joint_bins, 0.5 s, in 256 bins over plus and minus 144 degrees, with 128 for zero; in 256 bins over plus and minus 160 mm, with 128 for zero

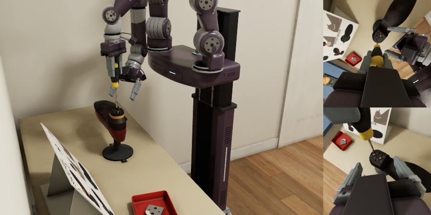R joints -32 0 61 118 0 -44 0, 359 -5 275, 59 37 -72, 52 -85 0, 94. L joints -25 10 25 96 -1 49 -41, 400 32 394, 0 1 -100, -92 -39 0, 33. Torso joints 839. Base. Camera 919 1213 795, -48 -78 -40, -85 53 -1

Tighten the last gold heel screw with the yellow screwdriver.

128 128 128 128 128 128 128 255 128 128 128 128 128 128 185 0 128 128 128 128
